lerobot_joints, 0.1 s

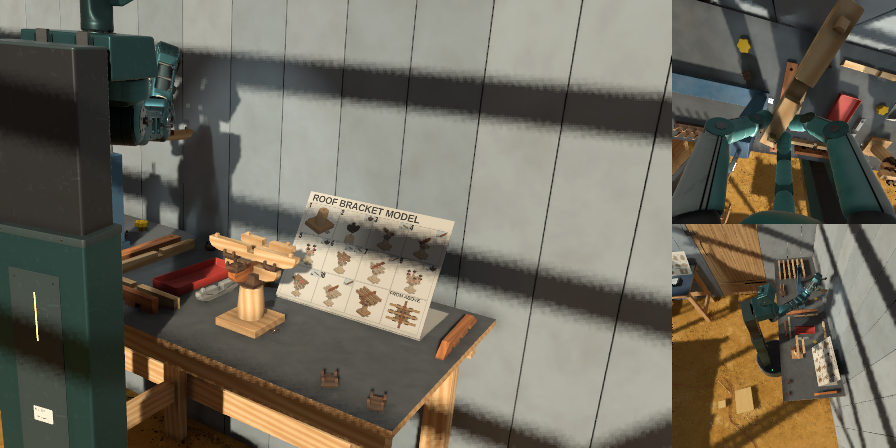R joints -22 75 62 23 -102 154, 619 268 364, 1 -1 -100, -49 -87 0, 18, tips 0 -24 153, 12 7 151, -13 7 150. Torso joints 592. Base. Camera -1051 -863 696, 91 30 -29, 33 -94 7
{"j1.pos": -22.5, "j2.pos": 74.5, "j3.pos": 62.1, "j4.pos": 23.5, "j5.pos": -102.0, "j6.pos": 153.9, "grip.pos": 12, "thumb_x.pos": 0.0, "thumb_y.pos": -24.3, "thumb_z.pos": 152.6, "index_x.pos": 11.6, "index_y.pos": 6.7, "index_z.pos": 150.8, "middle_x.pos": -12.8, "middle_y.pos": 7.4, "middle_z.pos": 150.1, "t1.pos": 592.0, "forward.pos": 0.0, "left.pos": 0.0, "turn_left.pos": 0.0}

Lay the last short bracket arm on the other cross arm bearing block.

{"j1.pos": -22.5, "j2.pos": 74.4, "j3.pos": 62.6, "j4.pos": 23.5, "j5.pos": -102.3, "j6.pos": 154.0, "grip.pos": 2, "thumb_x.pos": 0.0, "thumb_y.pos": -9.4, "thumb_z.pos": 145.9, "index_x.pos": 8.3, "index_y.pos": -2.5, "index_z.pos": 147.6, "middle_x.pos": -12.8, "middle_y.pos": 0.4, "middle_z.pos": 149.1, "t1.pos": 592.0, "forward.pos": -24.7, "left.pos": 1.1, "turn_left.pos": -5.3}
